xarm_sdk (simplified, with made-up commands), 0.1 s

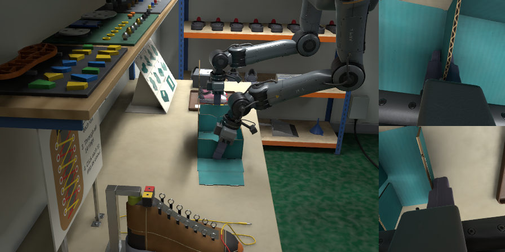R 396 -174 72, 0 -1 -100, 9 -100 1, 0. L 374 160 19, 32 3 -95, 8 -100 0, 6. Base. Camera 330 1506 739, 10 -91 -41, -99 -11 1
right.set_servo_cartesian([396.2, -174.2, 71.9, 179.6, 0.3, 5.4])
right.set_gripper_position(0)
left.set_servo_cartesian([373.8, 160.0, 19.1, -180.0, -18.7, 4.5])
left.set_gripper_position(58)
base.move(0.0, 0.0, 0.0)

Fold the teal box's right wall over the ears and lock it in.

right.set_servo_cartesian([394.7, -171.6, 70.1, 179.8, 0.3, 5.5])
right.set_gripper_position(2)
left.set_servo_cartesian([367.9, 159.2, 7.4, -179.9, -18.6, 4.4])
left.set_gripper_position(0)
base.move(-0.1, -0.1, 0.0)
